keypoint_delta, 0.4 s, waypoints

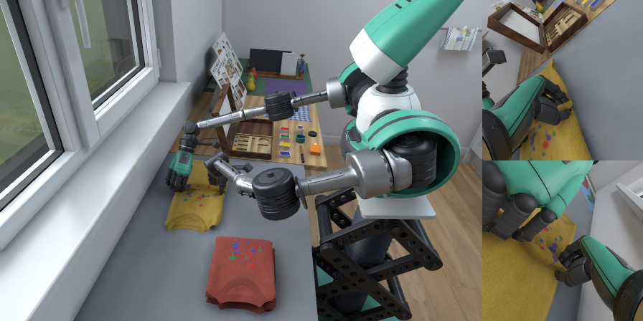R -195 765 946, -26 97 -3, -1 -4 -100, 14, tips 14 29 125, 21 58 126, 4 57 125, -13 57 122, -28 59 109. L -41 765 946, -3 100 2, -3 2 -100, 12, tips 14 -31 125, 21 -57 126, 4 -58 125, -13 -57 122, -27 -61 109. Base. Camera 783, 2 56 83, 100 -4 0

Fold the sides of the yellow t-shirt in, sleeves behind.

R500505501501500486501501514t501509500i500491500m500492500r500492500l500492500 L499504499501500512500501489t501495500i499509499m500508500r500508500l500510500 B500500500
